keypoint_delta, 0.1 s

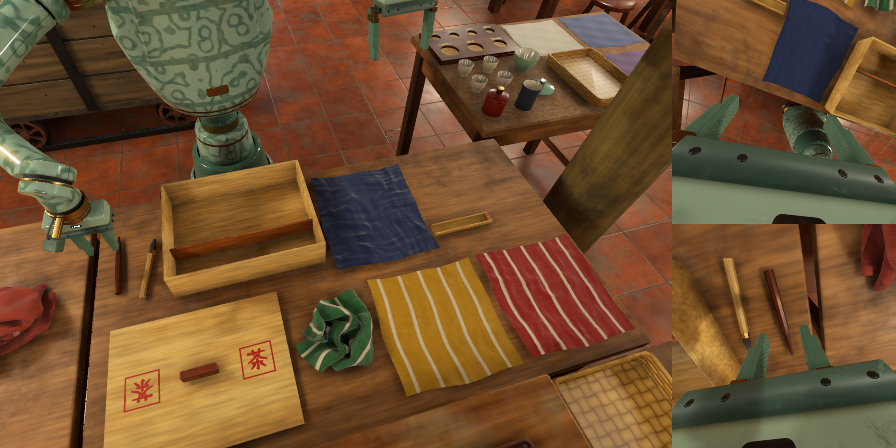R -489 726 475, 0 100 0, -96 0 -28, 40. L 144 429 784, 6 99 -13, -91 0 -40, 110. Base. Camera 813, 2 80 60, 100 -3 0

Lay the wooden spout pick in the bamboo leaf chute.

R500518499499499499499499499 L500500500
